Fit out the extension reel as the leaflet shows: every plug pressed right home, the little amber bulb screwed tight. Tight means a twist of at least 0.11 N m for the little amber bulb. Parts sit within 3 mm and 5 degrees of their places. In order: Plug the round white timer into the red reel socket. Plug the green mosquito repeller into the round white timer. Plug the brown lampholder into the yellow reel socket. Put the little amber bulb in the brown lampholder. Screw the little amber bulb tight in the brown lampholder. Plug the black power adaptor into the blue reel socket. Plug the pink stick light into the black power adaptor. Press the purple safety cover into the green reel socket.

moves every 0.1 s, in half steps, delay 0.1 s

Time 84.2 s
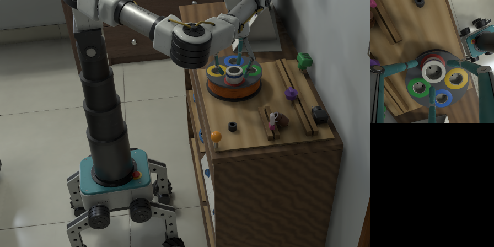C540 R538764632499600502433498574080t500453700i540523699m460523699e501689551

R592466552500502491500
R605484559500502488500
R608498561500502488500
R608502561501502487500
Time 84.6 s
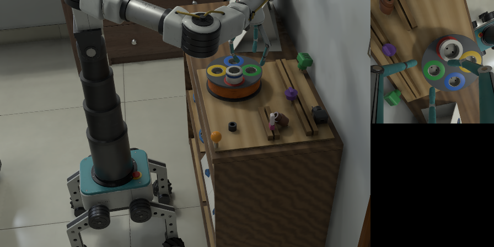C540 R556760641504600502434501575081t500453700i540524699m460523699e509687563

R608506561501502487500
R608508561501502487500
R608512561501502487500
R608516561501502487500
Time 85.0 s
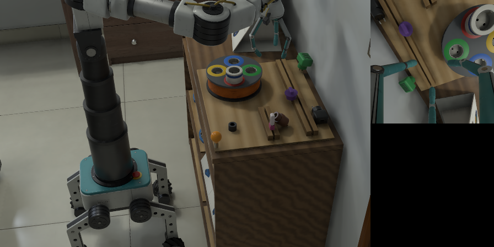C540 R576762652510599502435505576081t500453700i540524699m460523699e515688579

R604522556499502486500
R597526552501502487500
R578534541501502487500
R555540529501502489500
